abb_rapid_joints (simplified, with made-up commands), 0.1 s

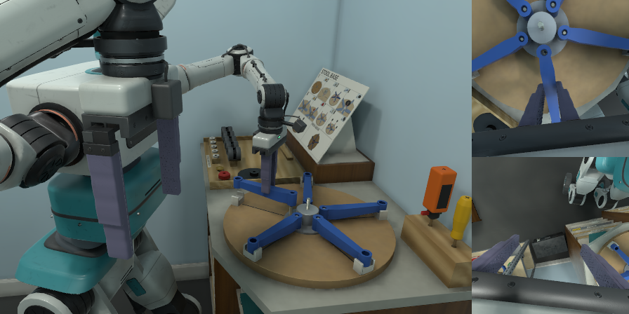R joints 147 71 -106 116 -55 115 -129, 300 -330 1122, 0 0 -100, 0 100 0, 128. L joints 107 54 -109 122 95 -80 -130, 380 220 885, 0 0 -100, -27 -96 0, 24. Torso joints 320. Base. Camera 481 -667 1350, -20 90 -39, 98 22 0
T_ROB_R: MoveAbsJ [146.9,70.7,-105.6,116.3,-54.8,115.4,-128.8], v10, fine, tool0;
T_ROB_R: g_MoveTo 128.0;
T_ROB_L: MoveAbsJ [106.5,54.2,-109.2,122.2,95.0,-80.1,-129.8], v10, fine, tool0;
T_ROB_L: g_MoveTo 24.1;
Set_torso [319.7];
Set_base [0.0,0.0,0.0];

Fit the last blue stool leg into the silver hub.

T_ROB_R: MoveAbsJ [146.9,70.8,-105.6,116.3,-54.8,115.4,-128.8], v10, fine, tool0;
T_ROB_L: MoveAbsJ [106.1,54.7,-109.4,123.2,93.6,-79.5,-129.7], v40, fine, tool0;
T_ROB_L: g_MoveTo 0.0;
Set_base [0.1,0.0,0.0];
